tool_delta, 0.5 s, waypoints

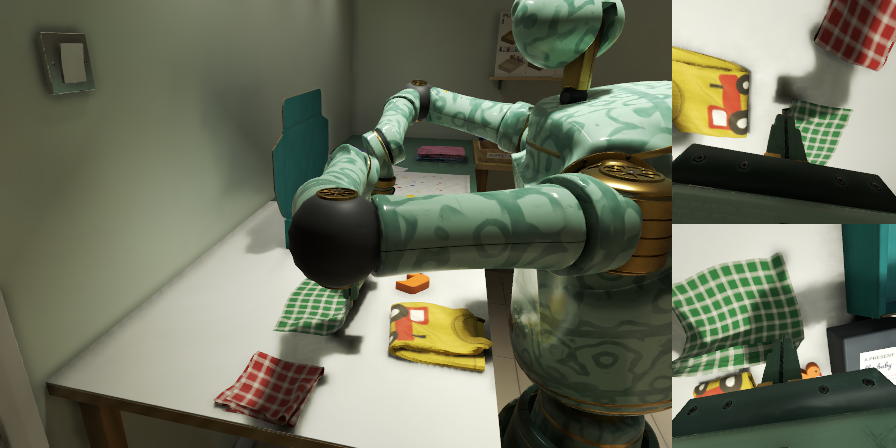R 64 388 875, -12 99 5, 25 -2 97, 2. L 24 393 685, 1 100 1, -97 1 22, 2. Base. Camera 1266, 0 37 93, 100 0 0

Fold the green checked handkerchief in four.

R529499506501490500498 L500522502500500500498 B500500500
